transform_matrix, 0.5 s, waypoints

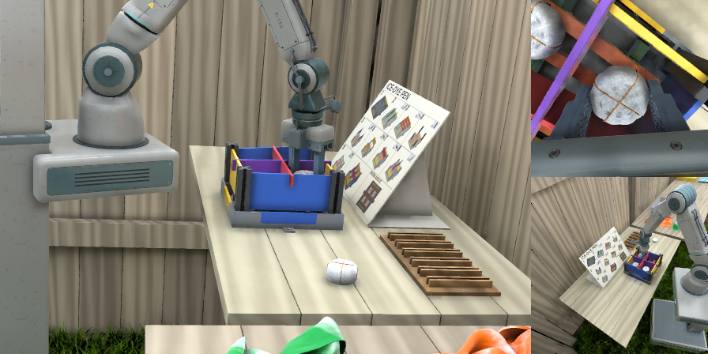R 415 -252 97, 10 2 -99, 33 -95 1, 52. Base. Camera -481 -1554 544, 50 82 -28, 86 -50 8
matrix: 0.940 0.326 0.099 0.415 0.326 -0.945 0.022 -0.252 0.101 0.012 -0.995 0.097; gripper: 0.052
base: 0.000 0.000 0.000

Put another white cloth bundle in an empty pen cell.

matrix: 0.942 0.320 0.099 0.416 0.319 -0.947 0.021 -0.252 0.101 0.012 -0.995 0.077; gripper: 0.042
